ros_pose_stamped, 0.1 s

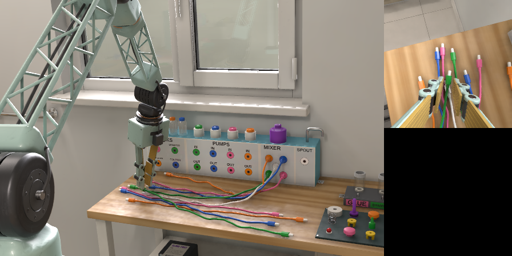R 914 220 56, 8 21 -97, 92 -40 -1, 22. Camera -576 -621 761, 88 38 -29, 38 -92 -6
pose: {position: {x: 0.9139, y: 0.2200, z: 0.0564}, orientation: {x: -0.831, y: -0.544, z: -0.094, w: 0.066}}
gripper: {position: 0.0223}

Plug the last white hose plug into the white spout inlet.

pose: {position: {x: 0.9173, y: 0.2262, z: 0.0414}, orientation: {x: -0.830, y: -0.544, z: -0.100, w: 0.066}}
